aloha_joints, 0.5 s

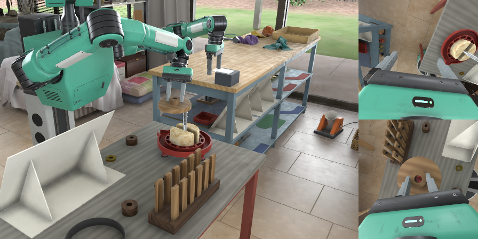R joints 120 3 -112 92 -73 98 153, 547 -9 283, 13 -48 -87, -96 -27 0, 40. L joints 97 62 -79 102 97 -106 41, 559 378 304, 0 -1 -100, 0 -100 1, 110. Torso joints 581. Base. Camera 1111 -1149 768, -39 82 -41, 90 44 2
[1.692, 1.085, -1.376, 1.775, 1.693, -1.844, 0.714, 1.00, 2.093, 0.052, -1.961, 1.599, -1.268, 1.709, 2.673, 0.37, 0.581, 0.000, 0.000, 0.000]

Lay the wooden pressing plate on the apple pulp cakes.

[1.693, 1.082, -1.376, 1.775, 1.694, -1.845, 0.716, 1.00, 2.118, -0.186, -1.955, 1.327, -1.166, 1.742, 2.621, 0.01, 0.581, 0.000, 0.000, 0.000]
